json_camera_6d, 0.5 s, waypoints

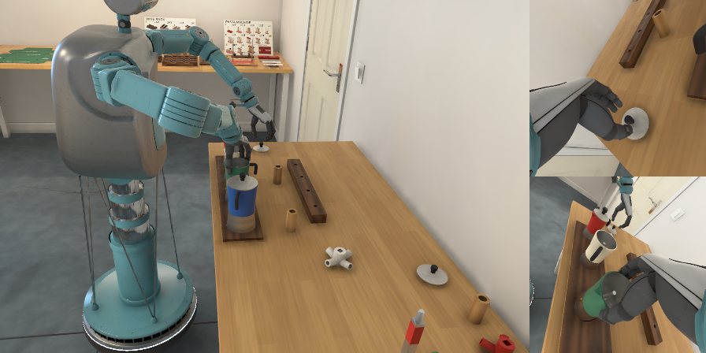R -91 -36 1301, -5 88 47, 46 -40 80, 70, tips 14 5 124, 22 89 125, 4 89 125. L -14 -171 1719, -5 88 48, -91 -24 34, 40, tips 15 -20 124, 21 -74 125, 4 -74 125. Base. Camera 1532, 5 -88 -48
{"right": {"position": [-0.091, -0.036, 1.301], "rotation": [-0.888, -0.258, 0.381, 0.457, -0.397, 0.796], "gripper": 0.070, "thumb": [0.014, 0.005, 0.124], "index": [0.022, 0.089, 0.125], "middle": [0.004, 0.089, 0.125]}, "left": {"position": [-0.014, -0.171, 1.719], "rotation": [-0.411, 0.417, -0.811, -0.910, -0.235, 0.341], "gripper": 0.040, "thumb": [0.015, -0.020, 0.124], "index": [0.021, -0.074, 0.125], "middle": [0.004, -0.074, 0.125]}, "base": [0.000, 0.000, 0.000]}

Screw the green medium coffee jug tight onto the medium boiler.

{"right": {"position": [-0.090, -0.030, 1.304], "rotation": [-0.096, -0.479, 0.873, 0.994, 0.006, 0.113], "gripper": 0.055, "thumb": [0.016, 0.034, 0.121], "index": [0.020, 0.071, 0.124], "middle": [0.004, 0.080, 0.124]}, "left": {"position": [-0.014, -0.171, 1.719], "rotation": [-0.411, 0.416, -0.811, -0.910, -0.236, 0.341], "gripper": 0.040, "thumb": [0.015, -0.019, 0.124], "index": [0.021, -0.074, 0.125], "middle": [0.004, -0.074, 0.125]}, "base": [0.000, 0.000, 0.000]}
